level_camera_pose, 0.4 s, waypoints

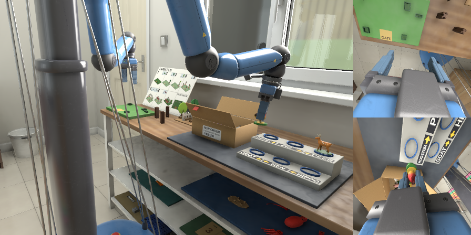R 327 225 878, -13 99 6, -46 0 -89, 20. L -259 162 1337, 0 100 0, 64 0 -77, 94. Base. Camera 372, 1 26 96, 100 -3 0
R582556470487599506454500411020 L435540584500600500564500423094 B500500500

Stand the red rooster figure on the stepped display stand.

R591561463491599511423500436017
